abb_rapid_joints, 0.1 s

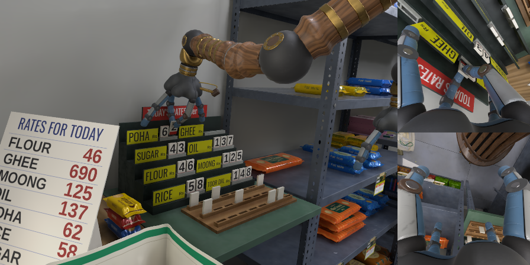R joints 26 45 -105 114 43 -97 1, 399 79 181, 0 0 -100, 0 100 0, 195, tips 0 -110 179, 109 0 179, 0 109 179, -109 0 179. L joints 69 45 -56 74 32 -84 16, 700 708 242, 25 15 -96, -83 -48 -29, 3, tips 0 11 179, 126 0 172, 0 -11 179, -127 0 171. Torso joints 593. Base. Camera -397 847 436, 96 -20 -20, -19 -98 7
T_ROB_R: MoveAbsJ [25.6,44.6,-104.6,113.6,43.1,-97.0,1.0], vmax, fine, tool0;
T_ROB_R: g_MoveTo 195.4;
T_ROB_R: Set_thumb [0.0,-109.6,178.9];
T_ROB_R: Set_index [109.4,0.0,179.0];
T_ROB_R: Set_middle [0.0,109.4,179.0];
T_ROB_R: Set_ring [-109.4,0.0,179.0];
T_ROB_L: MoveAbsJ [68.9,45.0,-56.3,74.4,32.2,-84.4,15.8], vmax, fine, tool0;
T_ROB_L: g_MoveTo 2.7;
T_ROB_L: Set_thumb [0.0,10.9,179.0];
T_ROB_L: Set_index [126.4,0.0,171.8];
T_ROB_L: Set_middle [0.0,-11.4,179.3];
T_ROB_L: Set_ring [-127.0,0.0,171.4];
Set_torso [592.7];
Set_base [0.0,0.0,0.0];

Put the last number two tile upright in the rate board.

T_ROB_R: MoveAbsJ [25.6,44.6,-104.5,113.5,43.2,-97.0,1.0], vmax, fine, tool0;
T_ROB_L: MoveAbsJ [68.9,44.9,-56.3,74.3,32.1,-84.1,15.7], vmax, fine, tool0;
T_ROB_L: g_MoveTo 0.2;
T_ROB_L: Set_thumb [0.0,6.7,176.6];
T_ROB_L: Set_index [127.1,0.0,171.2];
T_ROB_L: Set_middle [0.0,-4.3,175.0];
T_ROB_L: Set_ring [-126.6,0.0,171.6];
Set_base [0.0,-0.1,0.0];
